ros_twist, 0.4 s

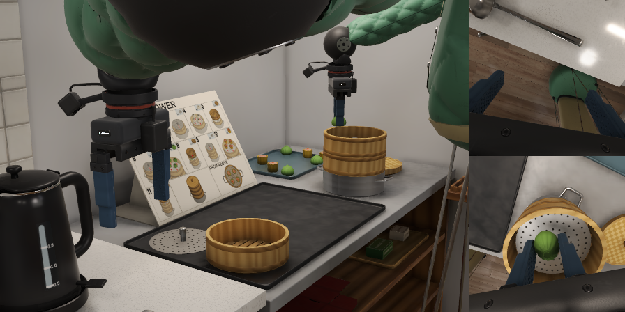R 517 -582 198, -1 -1 -100, 43 -90 0, 30. L 480 407 265, 0 0 -100, 0 -100 0, 110. Base. Camera 3 1055 529, 44 -86 -25, -89 -45 -1

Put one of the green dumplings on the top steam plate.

right_twist: {linear: {x: -0.001, y: -0.002, z: -0.016}, angular: {x: 0.00, y: 0.00, z: 0.00}}
right_gripper: {position: 0.029}
left_twist: {linear: {x: 0.003, y: -0.002, z: -0.001}, angular: {x: 0.00, y: 0.00, z: 0.00}}
left_gripper: {position: 0.110}
cmd_vel: {linear: {x: 0.000, y: 0.000}, angular: {z: 0.000}}
